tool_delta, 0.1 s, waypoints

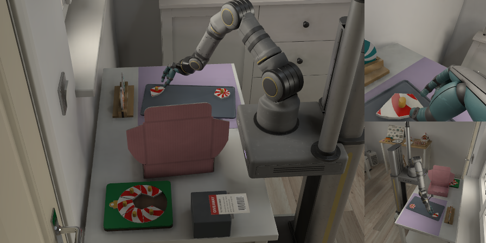R -80 1156 1645, -52 84 -15, -27 1 96, 13, tips 13 21 105, 13 58 105, 5 36 62. Base. Camera 1200, 0 64 77, 100 1 0

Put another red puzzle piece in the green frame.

R513500532500500500501t500500500i500500500m500500500 B500500500
